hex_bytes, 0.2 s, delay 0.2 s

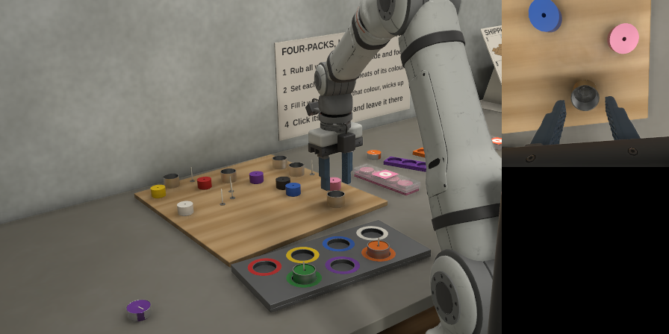R 156 461 1138, 0 100 0, 85 0 53, 48. Base. Camera 529, -2 35 94, 100 6 0

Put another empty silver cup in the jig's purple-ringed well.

80280086C800800800912800800800
